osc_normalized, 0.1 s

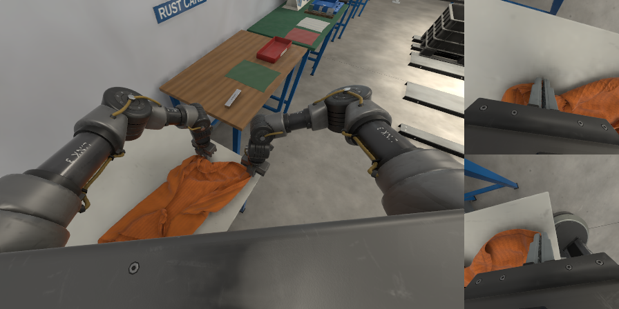R 435 -130 42, 0 0 -100, -63 -78 0, 3. L 563 85 17, 0 0 -100, -63 -78 0, 4. Base. Head -5 58. Camera 119 -6 732, 53 -5 -85, -9 -100 0

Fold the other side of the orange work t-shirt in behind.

[0.000, 0.000, 0.000, 0.000, 0.000, 0.000, 0.93, 0.008, -0.001, 0.006, 0.000, 0.000, 0.000, 0.96, 0.000, 0.000, 0.000, 0.000, 0.000]
